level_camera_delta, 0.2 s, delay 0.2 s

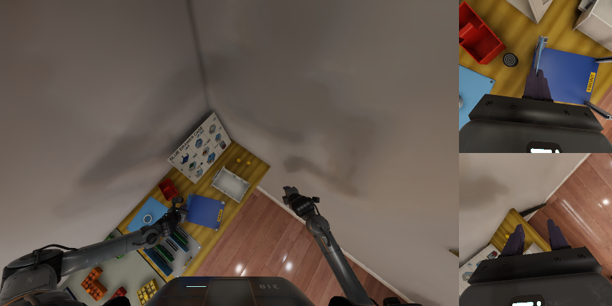R 311 848 100, 9 93 36, 26 33 -91, 48. L -256 937 33, 10 90 41, 97 0 -24, 2. Base. Head 0 69. Camera 1846, 0 93 36, 100 0 0

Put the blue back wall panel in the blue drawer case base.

R500500500 L500525499500500500514 B500500500
